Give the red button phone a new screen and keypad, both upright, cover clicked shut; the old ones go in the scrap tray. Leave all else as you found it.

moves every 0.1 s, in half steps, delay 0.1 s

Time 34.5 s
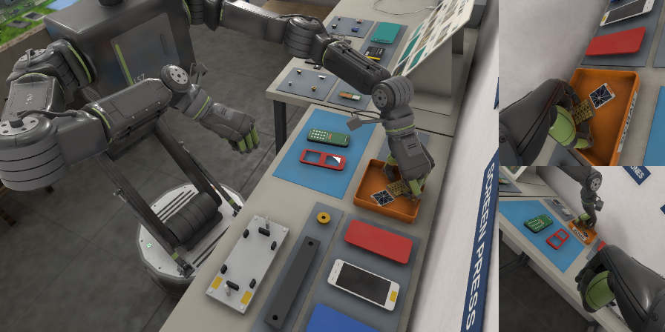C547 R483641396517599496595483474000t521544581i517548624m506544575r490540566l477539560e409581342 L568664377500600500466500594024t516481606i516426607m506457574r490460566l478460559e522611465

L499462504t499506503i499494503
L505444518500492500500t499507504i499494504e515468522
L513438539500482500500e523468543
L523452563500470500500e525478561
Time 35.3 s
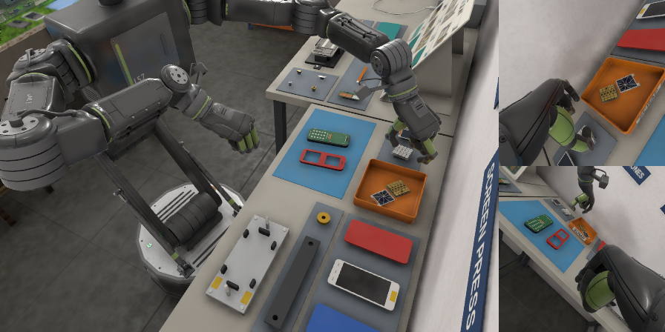C547 R483641396517599496595483474000t521544581i517548624m506544575r490540566l477539560e409581342 L577651397500600500437500578034t515488610i515419611m506457574r490460566l478460559e530604487

L534504584500460500500
L532512577500462500500e503498544
L526518566500464500500
L515520539500478500500
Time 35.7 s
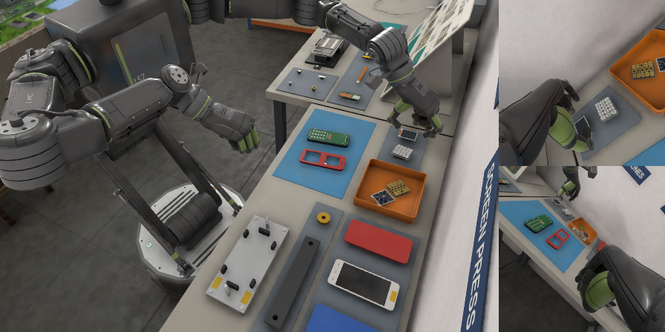C547 R483641396517599496595483474000t521544581i517548624m506544575r490540566l477539560e409581342 L585653414500600500417500556034t515488610i515419611m506457574r490460566l478460559e530604499

L505522515
L500512503
hold
hold
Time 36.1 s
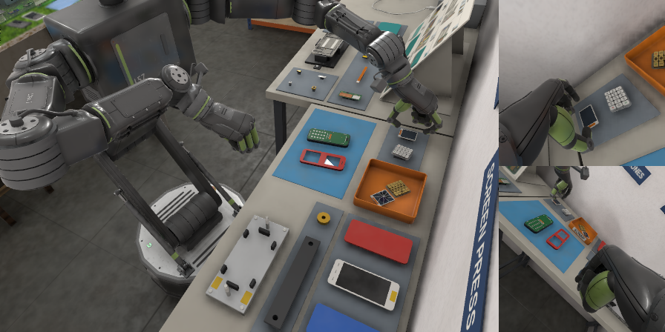C547 R483641396517599496595483474000t521544581i517548624m506544575r490540566l477539560e409581342 L586657418500600500414500550034t515488610i515419611m506457574r490460566l478460559e530605499

hold
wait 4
L494508503500498500500
L492518506500496500500
L493522504
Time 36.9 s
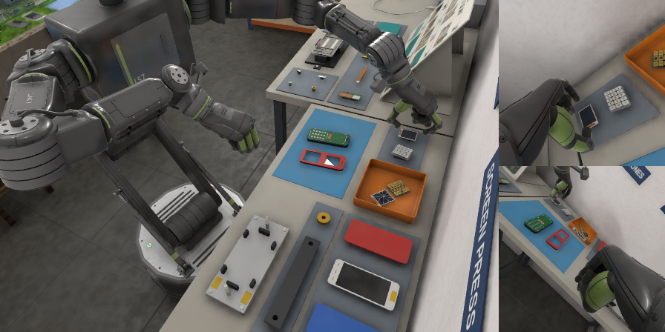C547 R483641396517599496595483474000t521544581i517548624m506544575r490540566l477539560e409581342 L586659418500600500413500550034t515488610i515419611m506457574r490460566l478460559e530606500

L497518500
L497514500
L497506500
L497500500
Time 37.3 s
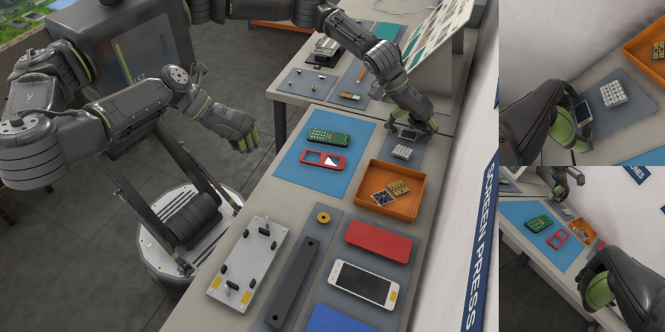C547 R483641396517599496595483474000t521544581i517548624m506544575r490540566l477539560e409581342 L585663419500600500413500549034t515488610i515419611m506457574r490460566l478460559e530608500

L497498500
L497498500t501495496i501505496
hold
hold
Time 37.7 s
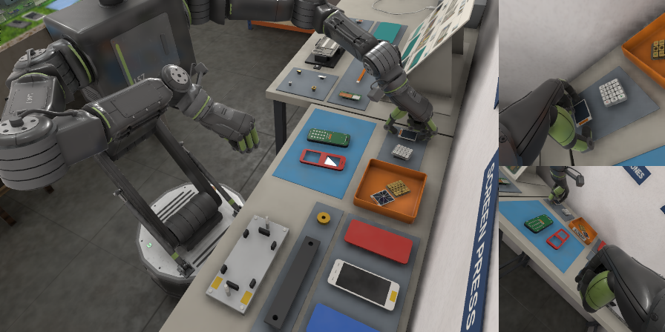C547 R483641396517599496595483474000t521544581i517548624m506544575r490540566l477539560e409581342 L585663419500600500413500549028t516484607i516423608m506457574r490460566l478460559e530608500

Lt501495499i501505499
Lt500495500
Li500505500
Lt500501500i500501500
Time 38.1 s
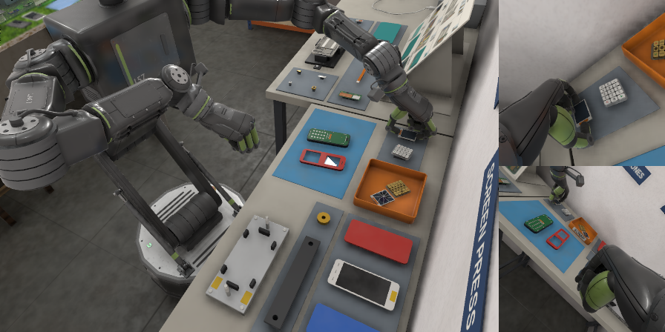C547 R483641396517599496595483474000t521544581i517548624m506544575r490540566l477539560e409581342 L585663419500600500413500549023t516480607i517427608m506457574r490460566l478460559e530608500

Lt500499499i500503499m500500499r500500498
Lt500498499m500500497r500500497l501500498
Lt500497499
Lt500496499i500503499m500500497r500500497l500500497
L497494500i501504499m500500497r500500497
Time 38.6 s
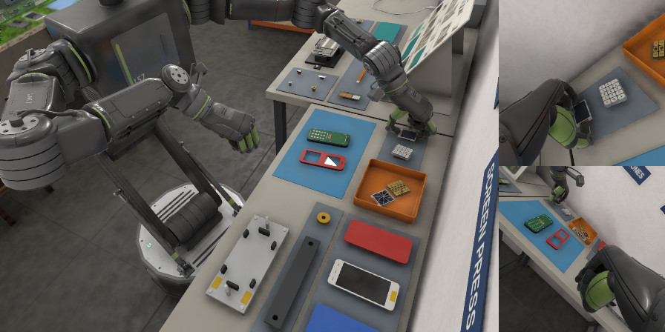C547 R483641396517599496595483474000t521544581i517548624m506544575r490540566l477539560e409581342 L585663419500600500413500549022t516480606i517428607m506457571r491460563l479460557e530608500

L497488500m500500497l500500498
L499484499i501505499r499499498l500499498
L500480500t501496499m500499498r499499498
L497476500t501495499i501506499m500499498l500499498
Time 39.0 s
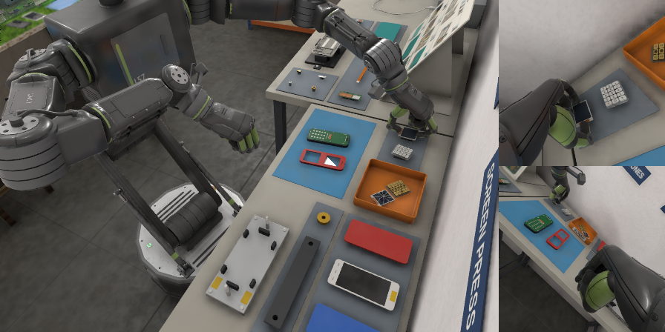C547 R483641396517599496595483474000t521544581i517548624m506544575r490540566l477539560e409581342 L586661418500600500413500549022t516479606i517428607m506456568r490459560l478459554e530607500

L496476502t501494498i501507498m500500497r500499498l500499498
L497484500
Lm500500497r500499498l500499498
hold
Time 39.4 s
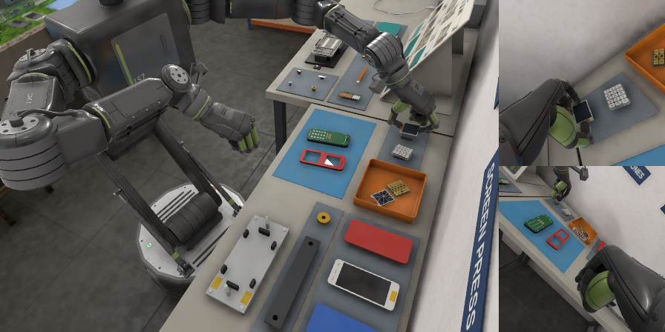C547 R483641396517599496595483474000t521544581i517548624m506544575r490540566l477539560e409581342 L586658419500600500413500549022t517479607i517428608m506456564r490458558l478458552e530606500

hold
L483486501500498500500m500499499r500499498
L465476503500496500500
L438478505500494500500
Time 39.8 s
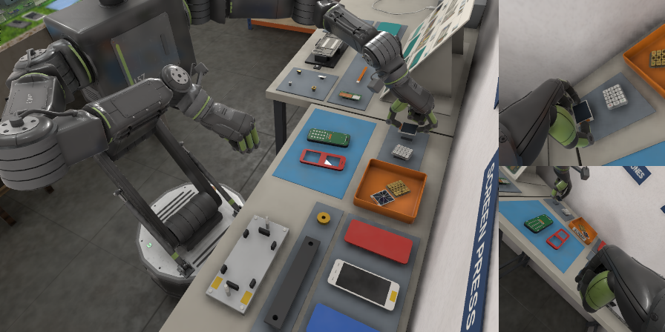C547 R483641396517599496595483474000t521544581i517548624m506544575r490540566l477539560e409581342 L582655419500600500412500548023t517479607i517428608m506455563r490457556l478458551e530605502

L415484506500492500500e499488527
L401492506501492501500
L395496506501490501500
L394502505501490501500
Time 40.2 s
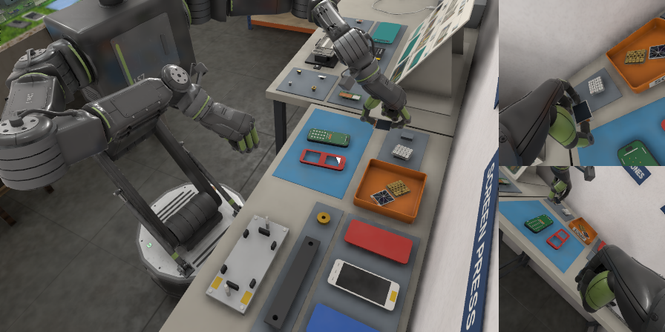C547 R483641396517599496595483474000t521544581i517548624m506544575r490540566l477539560e409581342 L562653420500600500409500542023t517479607i517428608m506455563r490457556l478458551e530604508

L398506506501490501500
L407516506501492501500
L422526504500492500500
L452532502
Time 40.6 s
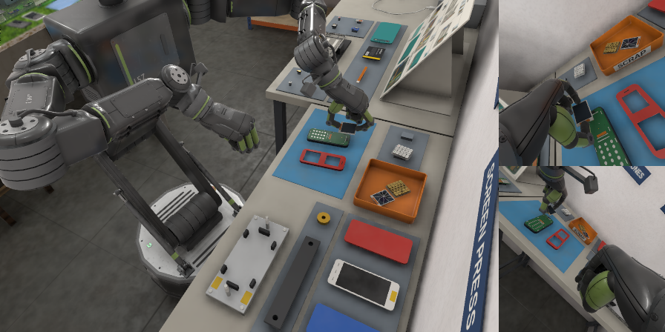C547 R483641396517599496595483474000t521544581i517548624m506544575r490540566l477539560e409581342 L543657422501600500406501535023t517479607i517428608m506455563r490457556l478458551e529607508

L480528501
L494516500
L497504500
hold
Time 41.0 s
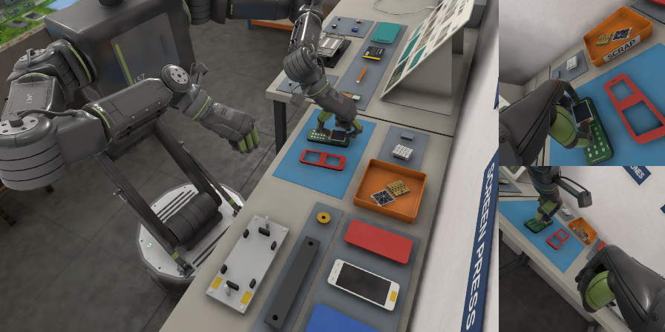C547 R483641396517599496595483474000t521544581i517548624m506544575r490540566l477539560e409581342 L541661422500600500406500535023t517479607i517428608m506455563r490457556l478458551e529609507

hold
L497500500
L499502499
L499504499500502500500
hold
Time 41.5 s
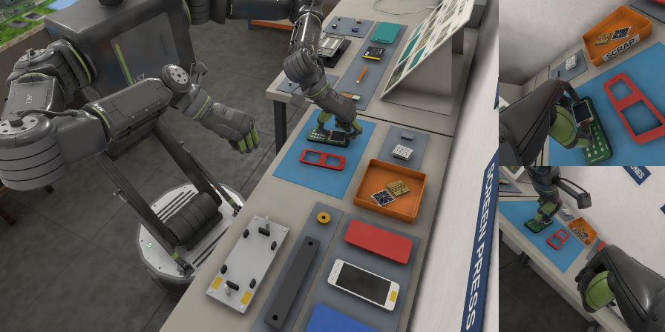C547 R483641396517599496595483474000t521544581i517548624m506544575r490540566l477539560e409581342 L541662421500600500407500536023t517479606i517428608m506455563r490457556l478458551e529609507

L499502501
hold
hold
hold
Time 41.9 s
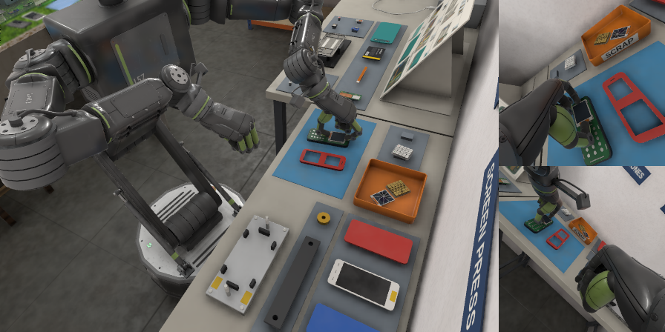C547 R483641396517599496595483474000t521544581i517548624m506544575r490540566l477539560e409581342 L541662421500600500407500536023t517479606i517428608m506455563r490457556l478458551e529610507

Lt500497499i500504499
Lt500500501i500501500
Lt500502500i500498500
Lt498503500i500497500
hold
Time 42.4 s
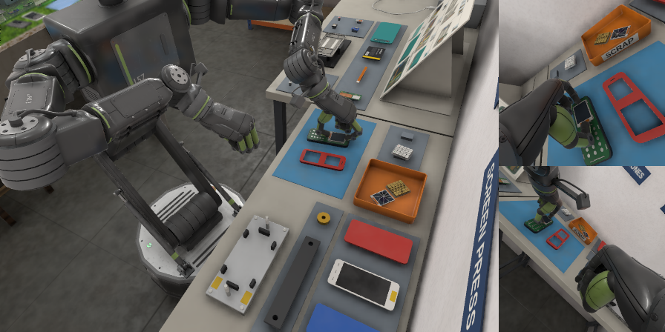C547 R483641396517599496595483474000t521544581i517548624m506544575r490540566l477539560e409581342 L541662422500600500407500536025t517481606i517426608m506455563r490457556l478458551e529610507

Lt498502500
L497488500t500502500
L499470499e504480498
L514452491500504500500t501503501i499497501m500501504r500501504l501502502
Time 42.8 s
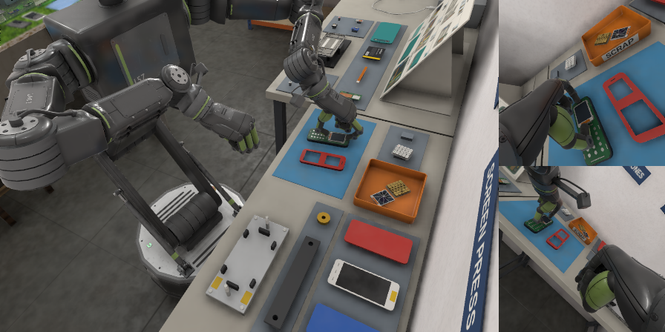C547 R483641396517599496595483474000t521544581i517548624m506544575r490540566l477539560e409581342 L541660421500600500407500536028t515483607i517425608m506455563r490457556l478458551e529608507

L539442479500510500500m500502507l500501503
L564452467500516500500i499497500m500501508r500502507l501502505
L581470458500522500500m500500506l500501503
L589488455500524500500m500500505r500500503
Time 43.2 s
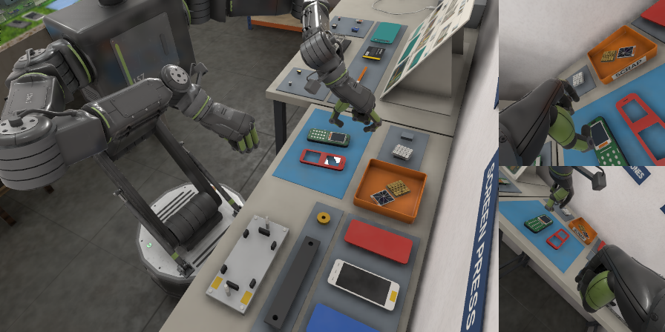C547 R483641396517599496595483474000t521544581i517548624m506544575r490540566l477539560e409581342 L554651415499600501411499546031t516485607i516421608m506456571r490459562l478460556e530604504

L593496453499524499500r500500502l500500502
L588504456499522499500r500500502
L581510458500522497500e498500446
L561518467500516497500r500500502l501500502e497502451
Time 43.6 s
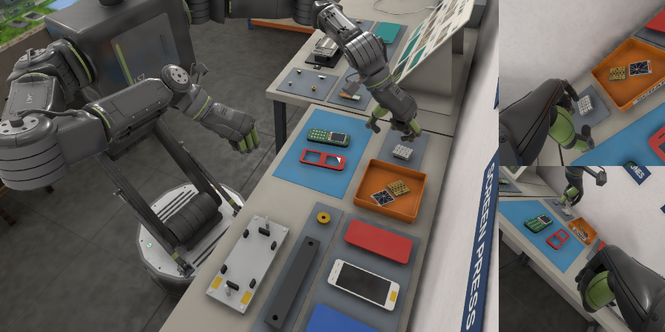C547 R483641396517599496595483474000t521544581i517548624m506544575r490540566l477539560e409581342 L573652405499600501421499561031t516485607i516421608m506457574r490459565l478460558e530604493

L533524482499508499500
L511522494499504499500
Ll500501501
hold
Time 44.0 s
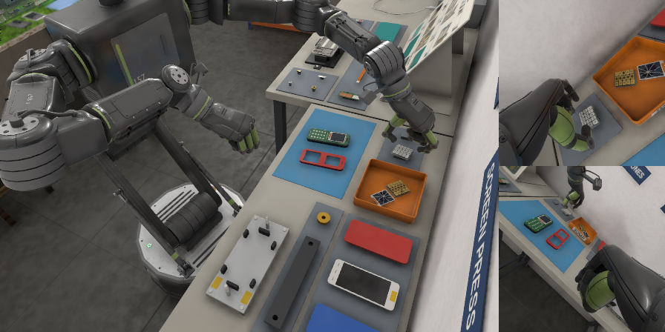C547 R483641396517599496595483474000t521544581i517548624m506544575r490540566l477539560e409581342 L578656402499600500423499564031t516485607i516421608m506457574r490459566l479461559e530605489

hold
hold
L496510504
L493520507499498499500
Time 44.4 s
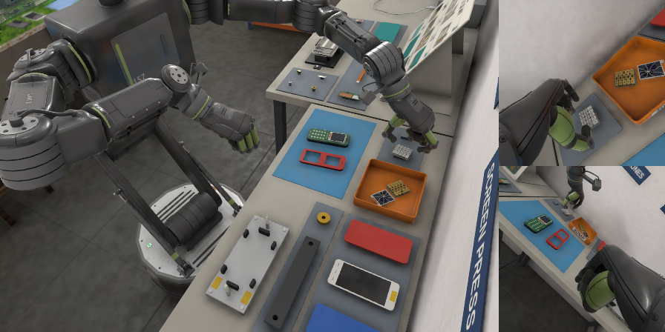C547 R483641396517599496595483474000t521544581i517548624m506544575r490540566l477539560e409581342 L578657403500600500423500564031t516485607i516421608m506457574r490459566l479461560e530606490

L493524507
L496520504
L497514500
L499506499
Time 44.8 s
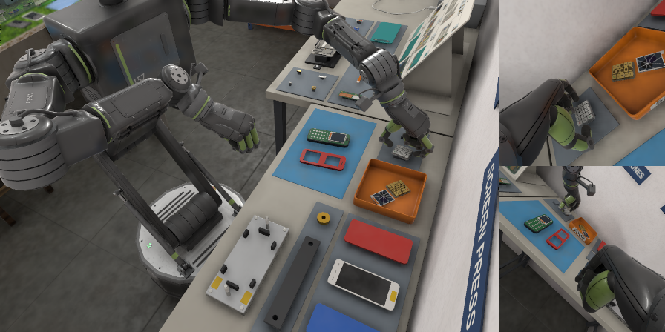C547 R483641396517599496595483474000t521544581i517548624m506544575r490540566l477539560e409581342 L577662403500600499423500563031t516485607i516421608m506457574r490459566l479461560e529608491

L497502500
hold
hold
Lt500496499i500505500
Lt501495499i501505500
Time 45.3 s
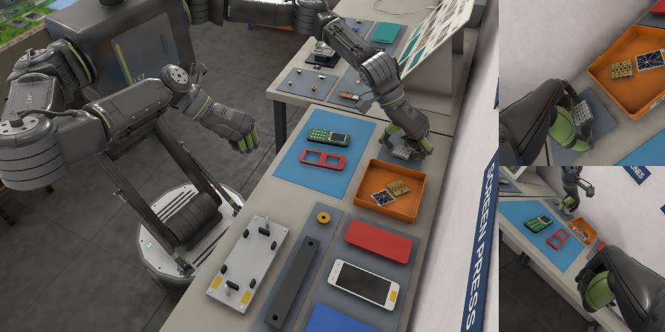C547 R483641396517599496595483474000t521544581i517548624m506544575r490540566l477539560e409581342 L577663403500600499423500563031t516485607i516421608m506457574r490459566l479461560e529608491

hold
Lt501495500i501505500
Lt500496500i500505500
Lt500498500i500503500
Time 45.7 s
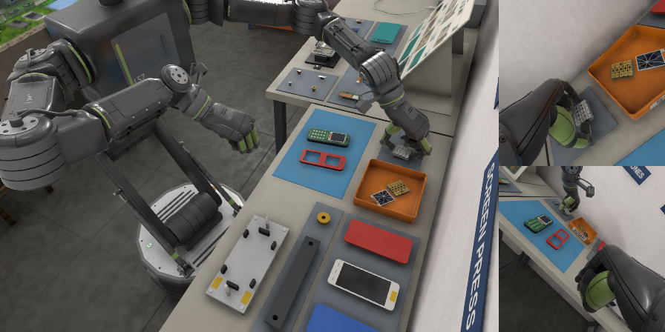C547 R483641396517599496595483474000t521544581i517548624m506544575r490540566l477539560e409581342 L577663403500600499423500563023t517480607i517427608m506457574r490459566l479461560e529608491

Lt499500499i500502498r500500499l500500499
Lt500497498i501505497m500500498r500500497l501499498
Lt500495498i501506497m500500497l501500497
L497494500m500500497r500500497l501499497
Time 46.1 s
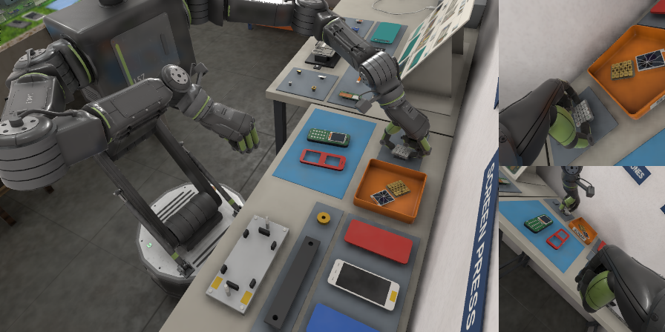C547 R483641396517599496595483474000t521544581i517548624m506544575r490540566l477539560e409581342 L577663403500600500423500563023t517480606i517427607m506457573r490459564l479461558e529608491

L497488500m500500497r500500497
L497482500m500500497r500500497l500500498
L497478500m500500497r500500497l500500498
L497476500
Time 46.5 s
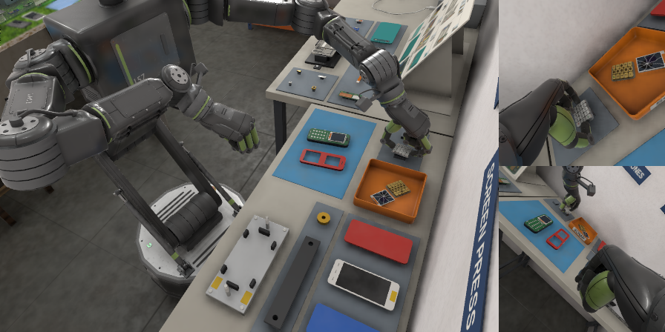C547 R483641396517599496595483474000t521544581i517548624m506544575r490540566l477539560e409581342 L577660403500600500423500563023t517480607i517427607m506457569r490459561l479460555e530607491

L497478500m500500497r500499497l500499498
L497486500
hold
L499496501m500499498r499499498l500499498
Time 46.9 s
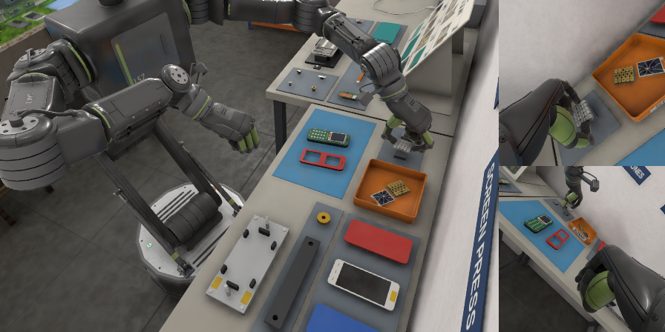C547 R483641396517599496595483474000t521544581i517548624m506544575r490540566l477539560e409581342 L577657403500600500423500563023t517480607i517427607m506457566r490459558l479460553e530606491

hold
hold
hold
L494492500501510499500
L492486503501522499500
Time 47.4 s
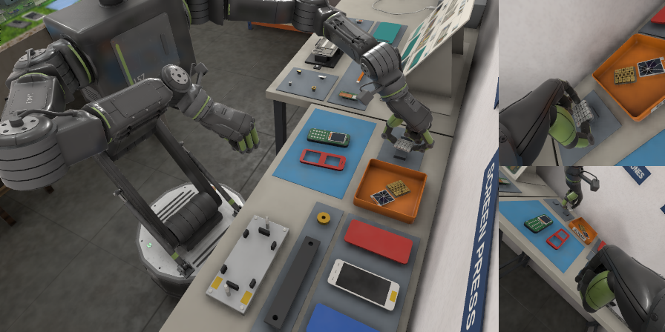C547 R483641396517599496595483474000t521544581i517548624m506544575r490540566l477539560e409581342 L577657404500600500423500564024t517480607i517427607m506456564r490458556l478459551e530606491

L483484506500540500500
L475488512500556500500
L462490517500564500500
L454490520500566500500e501500525
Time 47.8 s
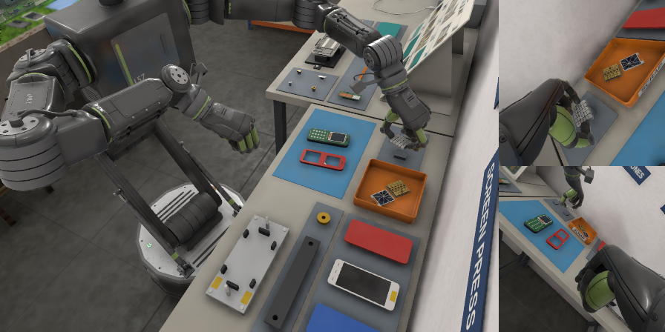C547 R483641396517599496595483474000t521544581i517548624m506544575r490540566l477539560e409581342 L573655405500600500449500586024t517480607i517427607m506456564r490458556l478459551e530606497

L448492523501568499500
L447492524501570499500
L450494521500568500500
L455496518500568500500
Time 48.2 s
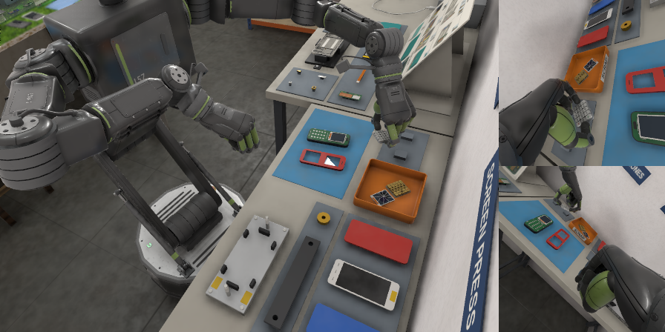C547 R483641396517599496595483474000t521544581i517548624m506544575r490540566l477539560e409581342 L563653410500600500498500600024t517480607i517427607m506456564r490458556l478459551e530607501

L457498517503568500500
L457498517503568500500
L458498518501568499500
L458498518500570500500e500494470
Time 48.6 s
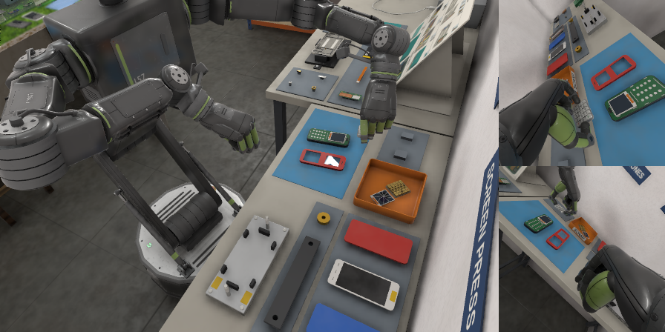C547 R483641396517599496595483474000t521544581i517548624m506544575r490540566l477539560e409581342 L554653414500600500547500588024t517480607i517427607m506456564r490458556l478459551e529609497

L458498518501568501500
L457498517501568499500
L457502517501568499500
L458502518501568499500
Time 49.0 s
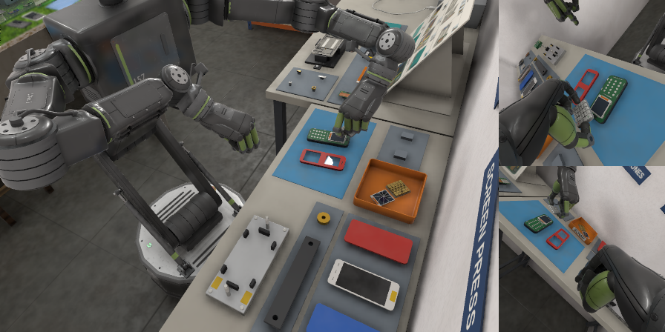C547 R483641396517599496595483474000t521544581i517548624m506544575r490540566l477539560e409581342 L545653418500600499585500553024t517480607i517427607m506456564r490458556l478459551e529608491

L454502520501568499500
L450504521503568500500
L451508520501568501500e498496476
L460510517500566500500e499488477
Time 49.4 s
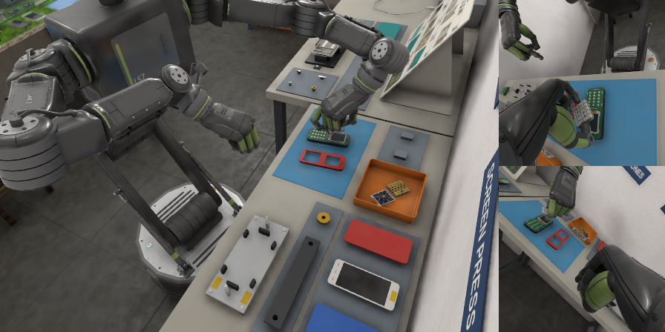C547 R483641396517599496595483474000t521544581i517548624m506544575r490540566l477539560e409581342 L535654423500600500600500504024t517480607i517427607m506456564r490458556l478459551e529608486

L469510512501562499500e499478475
L475514509501554499500e501468476
L483520506500532500500e501478484
L490524505e500496494
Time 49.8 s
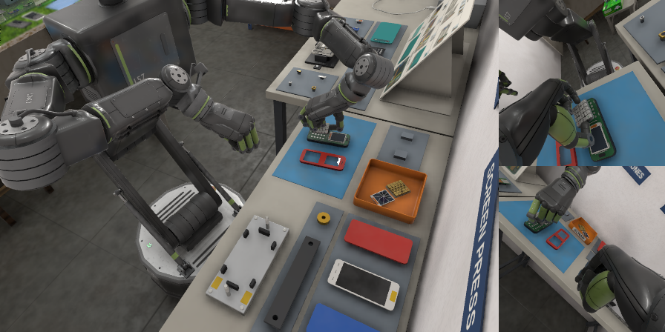C547 R483641396517599496595483474000t521544581i517548624m506544575r490540566l477539560e409581342 L529658425501600500592499462024t517480607i517427607m506456564r490458556l478459551e529603482

L494516503501502501500
hold
hold
hold
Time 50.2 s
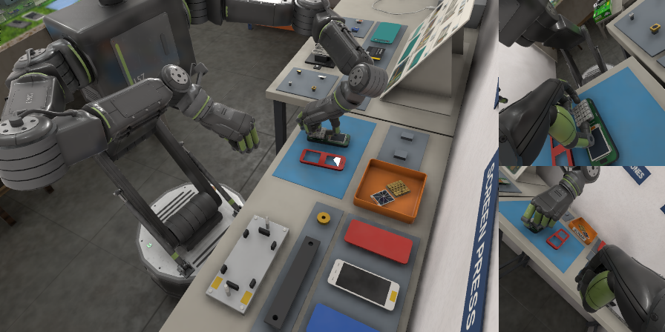C547 R483641396517599496595483474000t521544581i517548624m506544575r490540566l477539560e409581342 L529661426500600500592500460024t517480607i517427607m506456564r490458556l478459551e529604482

L500502503499498499500
L500506503t498494498i501506499m500499499r500499500
L500506503500498500500
L499504501
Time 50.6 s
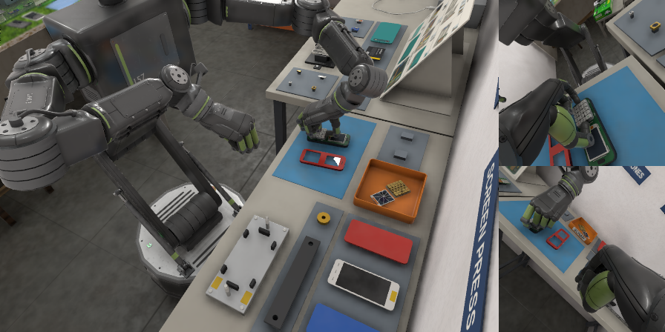C547 R483641396517599496595483474000t521544581i517548624m506544575r490540566l477539560e409581342 L529662426500600500592500461024t516480606i517427608m506455563r490457556l478459551e529604482

Lt500497499i501505499
L499504501m500501502r500501501l501500501
hold
L499504501m500501503r500501502l501501502
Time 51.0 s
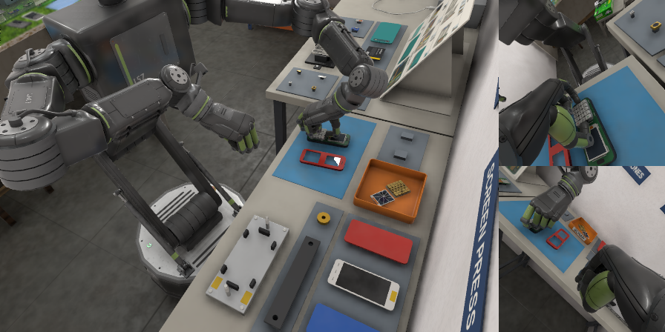C547 R483641396517599496595483474000t521544581i517548624m506544575r490540566l477539560e409581342 L529662426500600500592500461023t516480606i517427608m506455565r490458557l479459552e529604482

hold
hold
L499502501
L499498501
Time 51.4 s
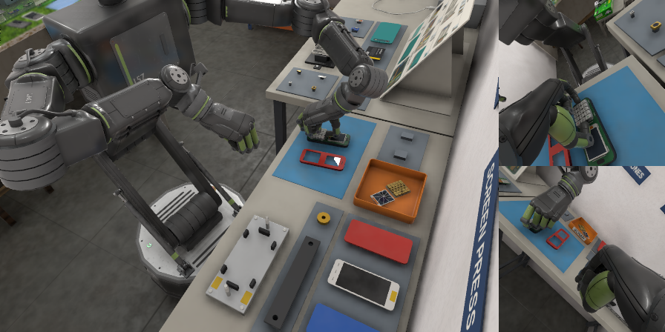C547 R483641396517599496595483474000t521544581i517548624m506544575r490540566l477539560e409581342 L529662426500600500592500461023t516480606i517427608m506456566r490458559l479460553e529604482

L500498503500498500500
L503498503500496500500
L501500501
L499502501
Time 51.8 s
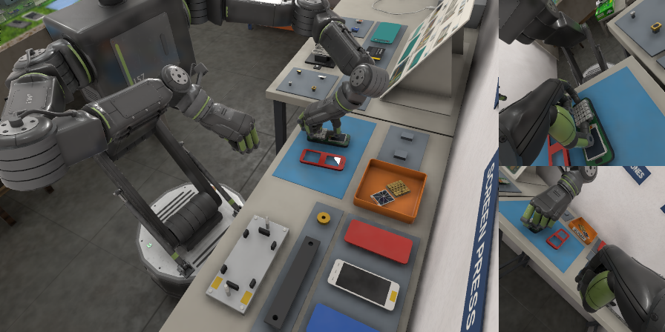C547 R483641396517599496595483474000t521544581i517548624m506544575r490540566l477539560e409581342 L529662426500600500593500463023t516480606i517427608m506456566r490458559l479460553e529604483

L497504500
hold
hold
Lt500498499i500503499r500500501
Lt500499500i500501500r500500501
